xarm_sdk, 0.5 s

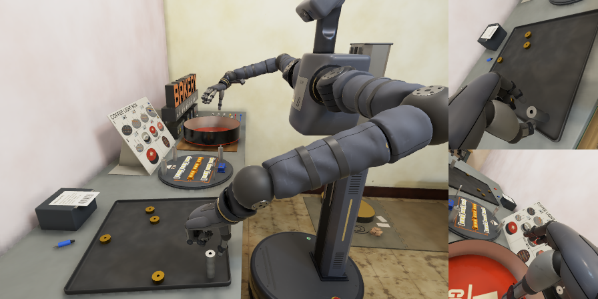R 450 -421 209, 26 36 -90, 52 73 44, 96, tips 15 -12 123, 21 106 124, 4 106 125, -13 107 122, -28 104 102. L 430 511 91, 1 -1 -100, -82 58 -2, 19, tips 15 -23 124, 15 -70 126, 6 -44 75, -10 -40 66, -21 -39 59. Base. Camera 404 964 504, -1 -93 -37, -100 1 0
right.set_servo_cartesian([450.0, -420.5, 208.9, 153.8, 0.0, 144.7])
right.set_gripper_position(850)
right.move_thumb(15.0, -12.1, 123.1)
right.move_index(21.1, 105.7, 124.2)
right.move_middle(4.0, 106.4, 125.3)
right.move_ring(-12.5, 106.7, 121.6)
right.move_little(-28.2, 104.4, 102.2)
left.set_servo_cartesian([430.0, 511.1, 91.0, -179.1, 0.1, -125.3])
left.set_gripper_position(167)
left.move_thumb(15.0, -23.2, 124.0)
left.move_index(15.3, -70.4, 125.5)
left.move_middle(5.8, -43.7, 75.0)
left.move_ring(-9.8, -40.1, 65.8)
left.move_little(-21.0, -39.2, 59.5)
base.move(0.0, 0.0, 0.0)

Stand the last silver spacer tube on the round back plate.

right.set_servo_cartesian([450.4, -420.5, 208.7, 153.8, 0.0, 144.8])
right.move_thumb(14.9, -12.0, 123.1)
right.move_index(21.1, 105.6, 124.3)
right.move_middle(3.9, 106.3, 125.3)
right.move_ring(-12.6, 106.7, 121.6)
right.move_little(-28.2, 104.3, 102.2)
left.set_servo_cartesian([431.7, 508.4, 65.6, -179.1, 0.1, -124.8])
left.set_gripper_position(134)
left.move_thumb(15.0, -26.2, 124.0)
left.move_index(15.3, -65.4, 125.5)
left.move_middle(5.7, -43.5, 75.3)
left.move_ring(-9.9, -40.0, 65.5)
left.move_little(-21.0, -39.7, 58.8)
